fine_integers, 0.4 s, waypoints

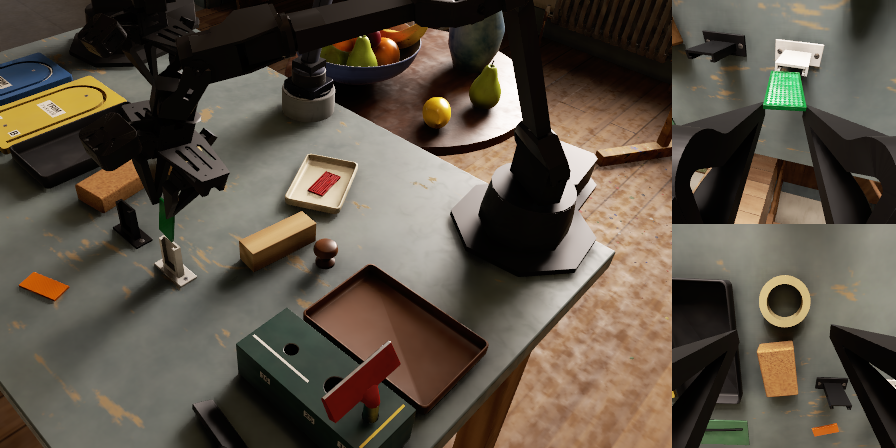R 283 -52 143, -5 0 -100, 2 100 0, 66. L 469 142 130, 19 -22 -96, 11 97 -20, 27. Camera 847 665 641, -62 -43 -65, -60 80 5
28339,-5187,14279,-295,-30961,20,6600,46891,14186,13036,1318,29240,-3115,2737

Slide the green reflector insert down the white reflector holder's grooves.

28336,-5194,14278,-302,-30945,28,6600,47053,14267,11874,1446,29496,-3190,2422
